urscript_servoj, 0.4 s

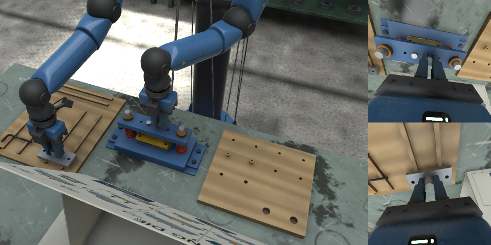R joints 16 34 47 1 -76 -8, 626 -366 34, 10 -1 -99, 13 99 0, 25. L joints -34 26 76 0 -101 25, 505 -66 110, 0 0 -100, 14 99 0, 14. Torso joints 825. Base. Camera 1111 138 842, -64 -14 -75, -22 98 1
servoj([0.2736, 0.5988, 0.8233, 0.0150, -1.3202, -0.1459]) # right
rq_move(188) # right
servoj([-0.5853, 0.4486, 1.3188, 0.0001, -1.7676, 0.4430]) # left
rq_move(216) # left
set_torso([0.825])
set_base([0.000, 0.000, 0.0000])

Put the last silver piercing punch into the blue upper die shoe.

servoj([0.2734, 0.6014, 0.8180, 0.0148, -1.3185, -0.1454]) # right
rq_move(253) # right
servoj([-0.5853, 0.4480, 1.2900, -0.0004, -1.7372, 0.4428]) # left
rq_move(254) # left
